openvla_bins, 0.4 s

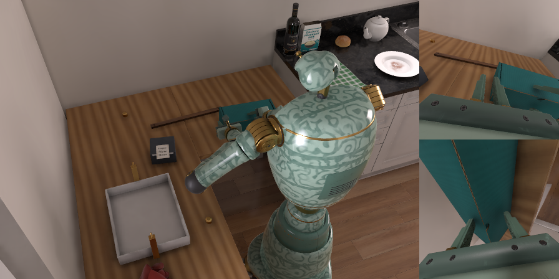R 212 -92 2009, -52 9 85, 23 97 4, 64. L 59 -79 1902, -30 -40 87, 95 -25 21, 16. Base. Camera 1467, -2 -70 -72

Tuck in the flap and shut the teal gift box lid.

130 115 106 130 126 124 56 119 132 130 117 113 129 84 128 128 128
